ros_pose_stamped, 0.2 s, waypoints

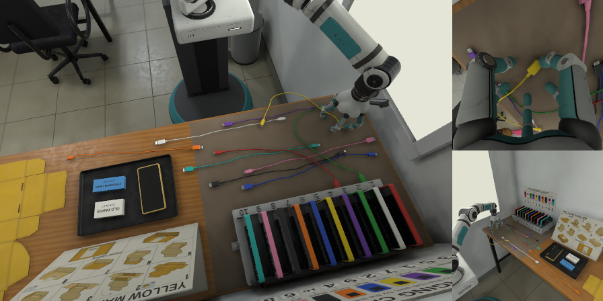R 626 425 847, -4 -3 -100, 29 -96 2, 73, tips 0 -45 147, 42 -14 147, 26 36 147, -26 36 147, -42 -14 147. Base. Camera 981 -56 1599, -38 6 -92, 20 98 -2
pose: {position: {x: 0.6260, y: 0.4251, z: 0.8474}, orientation: {x: 0.989, y: 0.144, z: -0.023, w: 0.014}}
gripper: {position: 0.0727}
thumb: {thumb_x: 0.0000, thumb_y: -0.0445, thumb_z: 0.1467}
index: {index_x: 0.0423, index_y: -0.0136, index_z: 0.1465}
middle: {middle_x: 0.0260, middle_y: 0.0357, middle_z: 0.1470}
ring: {ring_x: -0.0265, ring_y: 0.0357, ring_z: 0.1469}
little: {little_x: -0.0423, little_y: -0.0136, little_z: 0.1467}
base: {forward: 0.0000, left: 0.0000, turn_left: 0.000}

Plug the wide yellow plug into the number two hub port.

pose: {position: {x: 0.6263, y: 0.4254, z: 0.8371}, orientation: {x: 0.989, y: 0.145, z: -0.023, w: 0.013}}
gripper: {position: 0.0724}
thumb: {thumb_x: 0.0000, thumb_y: -0.0452, thumb_z: 0.1468}
index: {index_x: 0.0427, index_y: -0.0135, index_z: 0.1471}
middle: {middle_x: 0.0260, middle_y: 0.0358, middle_z: 0.1470}
ring: {ring_x: -0.0267, ring_y: 0.0358, ring_z: 0.1469}
little: {little_x: -0.0429, little_y: -0.0141, little_z: 0.1470}
base: {forward: 0.0003, left: -0.0002, turn_left: 0.000}
